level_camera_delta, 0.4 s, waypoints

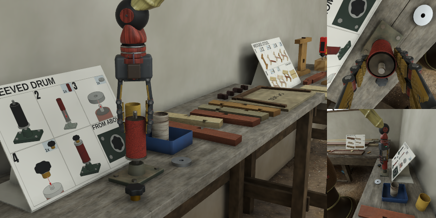R -77 328 1126, 0 100 0, 100 0 7, 53. Camera 475, 0 25 97, 100 1 0

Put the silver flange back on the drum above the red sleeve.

R500503500500500500522
